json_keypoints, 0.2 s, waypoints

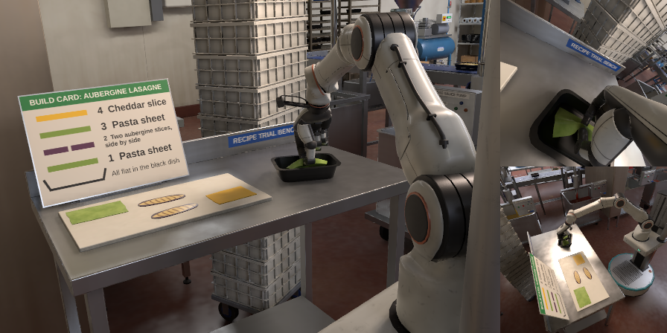R 730 -395 931, -11 6 -99, 83 -54 -12, 0, tips 24 52 155, 27 75 156, 9 64 89, -14 61 79, -31 59 72. Camera -247 625 1387, 74 -60 -31, -64 -76 -5
{"arm": {"points": [742.5, -402.2, 1049.9, 721.5, -389.1, 932.0, 738.1, -400.0, 929.6], "thumb": [24.1, 51.9, 154.7], "index": [26.6, 74.6, 156.0], "middle": [9.1, 64.2, 88.8], "ring": [-14.1, 61.0, 79.1], "little": [-31.3, 59.3, 71.9]}}

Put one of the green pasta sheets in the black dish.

{"arm": {"points": [742.8, -402.0, 1051.6, 721.9, -389.2, 933.7, 738.5, -400.1, 931.3], "thumb": [25.1, 52.9, 153.7], "index": [26.6, 75.6, 156.0], "middle": [9.1, 64.2, 91.8], "ring": [-14.1, 60.0, 81.1], "little": [-30.2, 58.3, 74.0]}}
